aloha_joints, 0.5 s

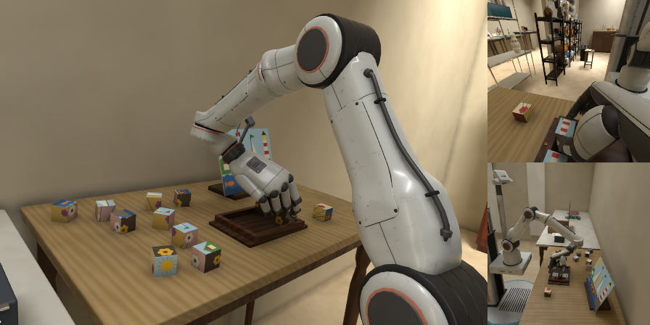R joints 11 29 91 -77 122 145, 487 -275 49, -4 -57 -82, -100 2 4, 19, tips 21 39 176, 22 95 177, 9 64 89, -15 60 80, -31 59 72. Torso joints 335. Base. Camera -23 416 349, 69 -70 -21, -69 -71 11
[0.198, 0.503, 1.584, -1.340, 2.137, 2.539, 0.14, 0.021, 0.039, 0.176, 0.022, 0.095, 0.177, 0.009, 0.064, 0.089, -0.015, 0.060, 0.080, -0.031, 0.059, 0.072, 0.335, 0.000, 0.000, 0.000]

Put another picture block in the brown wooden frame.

[0.199, 0.502, 1.584, -1.338, 2.134, 2.539, 0.19, 0.021, 0.034, 0.176, 0.022, 0.100, 0.178, 0.009, 0.064, 0.090, -0.015, 0.060, 0.081, -0.031, 0.059, 0.073, 0.335, 0.000, 0.000, 0.000]
